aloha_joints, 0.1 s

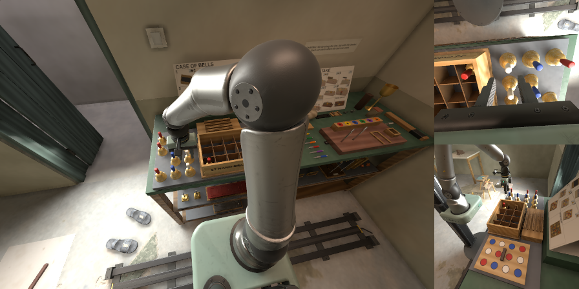R joints -16 13 16 120 -5 47 34, 394 203 169, 0 0 -100, 0 100 0, 40. Torso joints 517. Camera 7 136 703, 62 -12 -77, -18 -98 0
[-0.273, 0.229, 0.275, 2.099, -0.082, 0.829, 0.596, 0.36, 0.517]

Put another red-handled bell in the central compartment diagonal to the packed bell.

[-0.372, 0.308, 0.296, 2.013, -0.114, 0.838, 0.730, 0.36, 0.517]
